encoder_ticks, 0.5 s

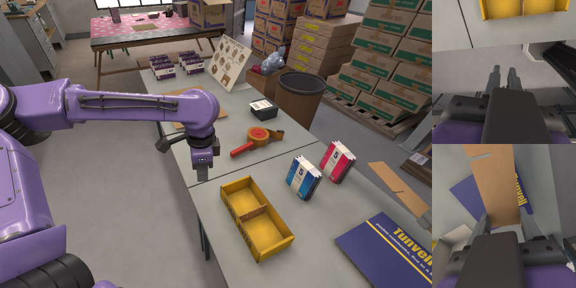R joints 111 43 53 65 -39 -92 8, 613 -375 185, 0 0 -100, 56 -83 0, 59. L joints 138 56 50 119 -38 -97 26, 430 227 260, 0 1 -100, -83 -56 0, 18. Torso joints 757. Base. Head 26 43. Camera 125 35 699, 66 32 -68, 44 -90 0
3311,2542,2650,2791,1606,999,2138,59,3617,2680,2616,3404,1616,949,2346,18,757,0,0,2048,2344,2532

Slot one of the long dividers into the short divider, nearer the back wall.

3308,2535,2650,2785,1608,999,2138,56,3618,2683,2615,3406,1616,948,2346,18,757,0,0,2007,2344,2532
